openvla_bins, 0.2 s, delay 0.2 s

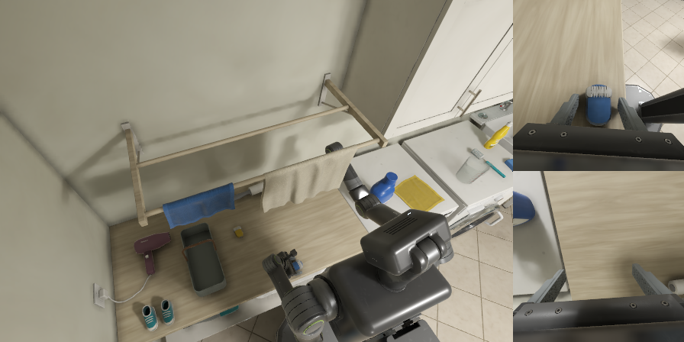R 362 32 1445, 0 61 79, -93 29 -22, 110. L 192 459 1340, 60 29 74, 36 73 -58, 64. Camera 1360, 0 -61 -79

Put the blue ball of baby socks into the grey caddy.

128 128 128 128 128 128 255 128 128 128 128 127 127 57
